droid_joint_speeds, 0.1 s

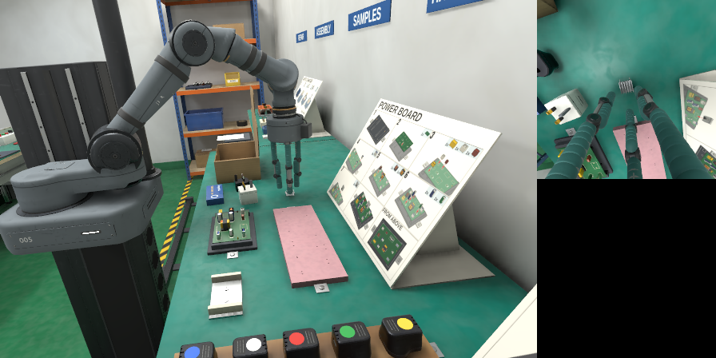R joints -92 -14 37 84 -19 69 60, -67 560 43, 0 0 -100, -46 89 1, 42. Torso joints 664. Base. Camera 775 440 396, -93 7 -36, 10 99 -7

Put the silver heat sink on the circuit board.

[0.01, 0.01, 0.11, 0.00, 0.05, -0.15, 0.12, 0.67, 0.000, 0.000, 0.000, 0.00]
